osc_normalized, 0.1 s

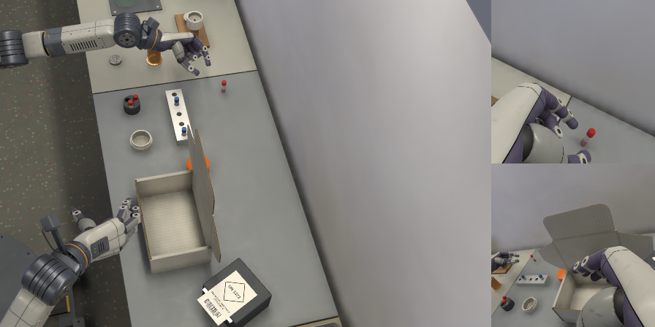R 460 -212 284, 3 85 -53, 100 -4 0, 96, tips 15 -10 124, 21 99 126, 4 104 126, -12 105 122, -28 103 103. L 775 277 89, 49 -67 -55, -81 -58 0, 17, tips 15 -24 124, 15 -69 125, 6 -44 74, -10 -40 66, -21 -39 59. Camera 488 -866 1503, 20 49 -85, 97 -25 8

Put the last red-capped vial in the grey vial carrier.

[0.000, 0.000, 0.000, 0.000, 0.000, 0.000, -1.00, 0.000, 0.000, 0.000, 0.000, 0.000, 0.000, 0.000, 0.000, 0.000, 0.000, 0.000, 0.000, 0.000, 0.000, 0.000, 0.042, 0.006, -0.019, -0.006, -0.002, 0.047, 0.64, 0.000, 0.000, 0.000, 0.000, 0.000, 0.000, 0.000, 0.000, 0.000, 0.000, 0.000, 0.000, 0.000, 0.000, 0.000]
